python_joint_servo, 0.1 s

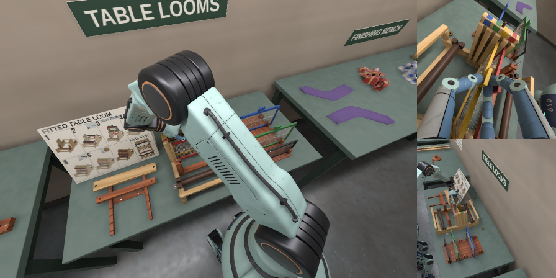R joints -21 41 92 -47 78 -123, 467 -1 207, -11 -78 -62, -99 16 -1, 9, tips 0 -17 146, 9 8 145, -6 6 143. Torso joints 278. Base. Head -31 54. Camera 35 172 779, 50 -30 -81, -52 -86 0
arm.servo_j([-0.358, 0.717, 1.601, -0.822, 1.359, -2.147])
arm.gripper.move(0.009)
arm.move_thumb(0.000, -0.017, 0.146)
arm.move_index(0.009, 0.008, 0.145)
arm.move_middle(-0.006, 0.006, 0.143)
torso.move(0.278)
base.move(0.000, 0.000, 0.000)
head.move(-0.545, 0.946)

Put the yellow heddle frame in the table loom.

arm.servo_j([-0.358, 0.718, 1.602, -0.822, 1.359, -2.146])
arm.gripper.move(0.013)
arm.move_thumb(0.000, -0.016, 0.146)
arm.move_index(0.010, 0.008, 0.145)
arm.move_middle(-0.014, 0.010, 0.146)
